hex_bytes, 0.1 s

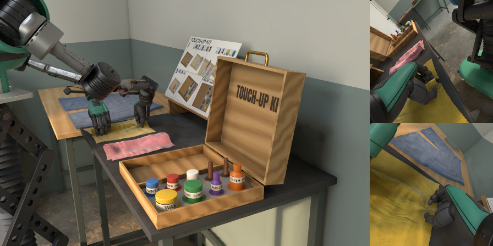R -211 495 1512, 0 100 1, -39 0 92, 31, tips 16 28 123, 21 64 124, 4 82 125, -13 75 122, -28 77 109. L -385 495 1426, 0 100 -1, -43 1 90, 26, tips 16 -33 121, 21 -71 125, 4 -77 124, -13 -76 122, -27 -78 109. Base. Camera 509, -1 31 95, 100 3 0

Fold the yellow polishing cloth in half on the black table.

800800800800800800FFF8008008008007DE7FA8007D57FB8007C18008007BF800800800800800800800FFF7F881B814800813800800824800800836800800831800800800800
